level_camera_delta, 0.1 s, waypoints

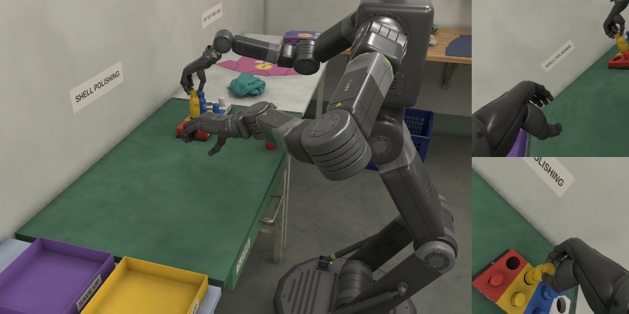R -166 629 1594, -6 100 1, -99 -6 13, 19, tips 16 29 124, 21 63 125, 4 64 125, -12 59 122, -27 61 109. L -97 572 1068, -41 87 26, 74 49 -46, 51, tips 15 -14 124, 21 -80 126, 4 -79 126, -12 -80 121, -28 -82 109. Base. Camera 1553, -1 50 87, 100 1 0

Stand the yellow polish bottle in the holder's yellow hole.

R499501500500500500486t501514496i500491497m500495498r500500500l500501500 L501500500500500500499t500501500i500500500m500500500r500499500l500500500
